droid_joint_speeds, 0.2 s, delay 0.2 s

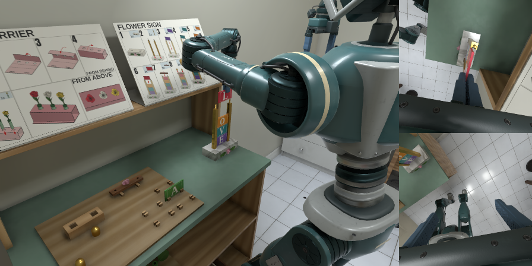R joints 143 51 -112 112 -53 98 -123, 355 -219 465, 0 0 -100, 0 -100 0, 110. L joints 98 15 -92 69 -83 93 -16, 542 57 307, 0 0 -100, 94 34 0, 3. Torso joints 442. Base. Camera -320 621 639, 79 -40 -47, -45 -89 1

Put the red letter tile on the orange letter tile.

[0.00, -0.01, 0.00, 0.00, 0.00, 0.00, 0.01, 0.00, -0.05, -0.11, -0.07, -0.22, -0.05, 0.03, -0.12, 1.00, 0.000, 0.000, 0.000, 0.00]
